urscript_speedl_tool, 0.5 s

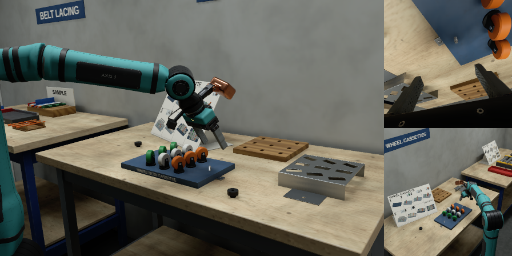R 55 297 1066, 42 87 25, -56 3 83, 90. Camera 420, -1 23 97, 100 4 0

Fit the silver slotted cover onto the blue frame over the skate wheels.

speedl(in_tool([-0.143, -0.168, 0.094, -0.07, 0.33, -0.20]), a=5)
rq_move(46)
